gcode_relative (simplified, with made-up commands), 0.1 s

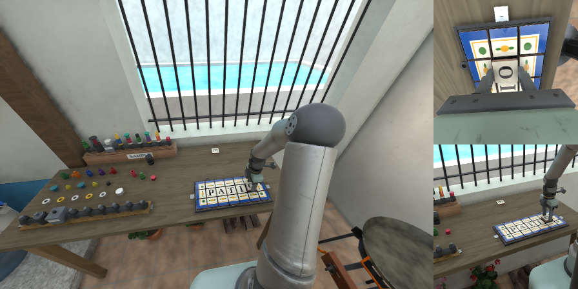R 462 -117 42, 0 0 -100, -100 0 0, 49. Camera 18 138 704, 77 -11 -63, -14 -99 0

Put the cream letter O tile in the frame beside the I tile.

G91 G1 X-0.8 Y0.3 Z-3.2 A0.0 B0.0 C0.0 S38.1
